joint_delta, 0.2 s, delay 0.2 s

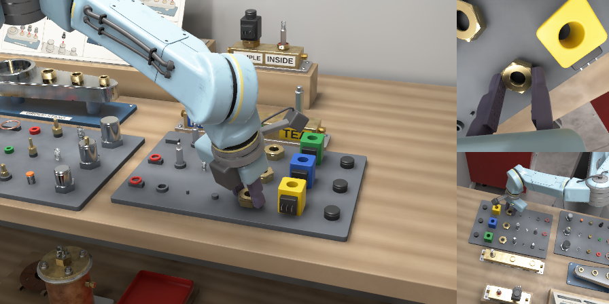R joints 14 74 -71 97 72 80 73, 437 -465 29, 28 -14 -95, -47 -88 0, 30. Torso joints 502. Camera -237 -680 496, 82 31 -49, 34 -94 -3

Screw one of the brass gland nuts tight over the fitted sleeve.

R481499469409450527607490
